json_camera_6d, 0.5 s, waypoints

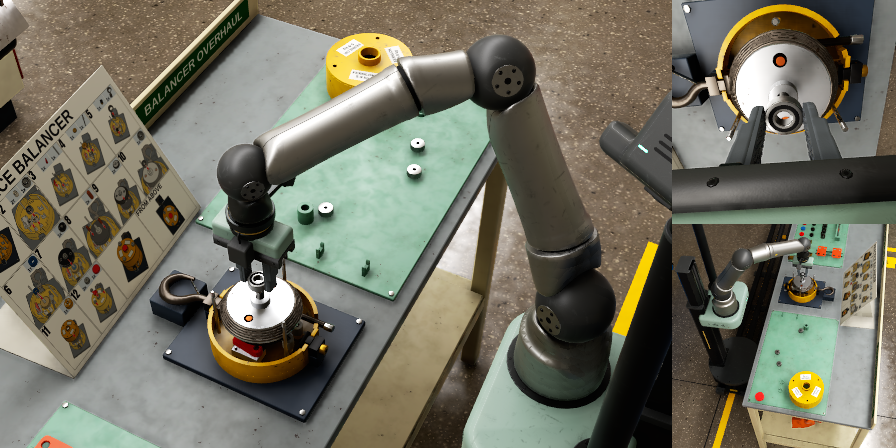R -118 81 1472, 1 67 74, 89 34 -32, 32. Camera 2236, -1 -67 -74
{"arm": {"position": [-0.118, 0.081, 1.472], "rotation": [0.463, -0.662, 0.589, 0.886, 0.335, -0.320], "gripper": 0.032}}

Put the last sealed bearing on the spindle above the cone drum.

{"arm": {"position": [-0.118, 0.090, 1.484], "rotation": [0.464, -0.661, 0.590, 0.886, 0.337, -0.320], "gripper": 0.000}}
